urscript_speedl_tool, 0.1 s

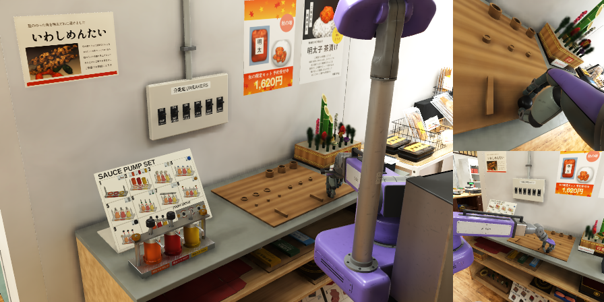R 465 900 1812, 0 100 0, -3 0 100, 30, tips 15 24 122, 24 67 123, 6 70 122, -9 31 78, -18 32 70. Base. Camera 925, 0 36 93, 100 0 0

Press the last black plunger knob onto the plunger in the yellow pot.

speedl(in_tool([0.000, 0.000, 0.000, 0.00, 0.00, 0.00]), a=5)
rq_move(193)
set_thumb([0.000, 0.000, 0.000])
set_index([0.000, -0.015, -0.005])
set_middle([0.000, 0.000, 0.000])
set_ring([0.000, 0.000, 0.000])
set_little([0.000, 0.000, 0.000])
set_base([0.000, 0.000, 0.00])
